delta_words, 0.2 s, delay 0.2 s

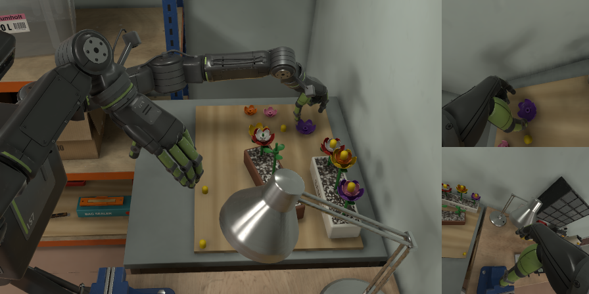R -94 603 576, 0 100 0, 93 0 -37, 96, tips 15 -12 123, 21 106 124, 4 106 125, -13 107 122, -28 104 102. L 253 921 1073, -1 100 0, -89 -1 -46, 42, tips 15 -7 124, 15 -86 125, 6 -44 74, -10 -41 66, -21 -39 60. Base. Camera 998, 0 70 71, 100 0 0

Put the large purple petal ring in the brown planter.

R left 1 L down 8 tipaway 0 open 1t500500500i500500500m500500500r500500500l500501500 B500500500
